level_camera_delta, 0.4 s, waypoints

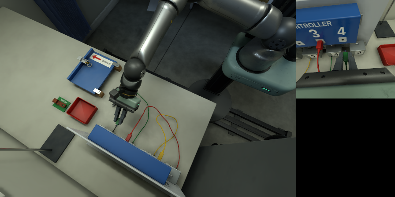R -150 595 122, -37 64 -68, -88 0 48, 13. Camera 733, -4 94 34, 100 5 0

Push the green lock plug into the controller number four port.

R496480482500500500487
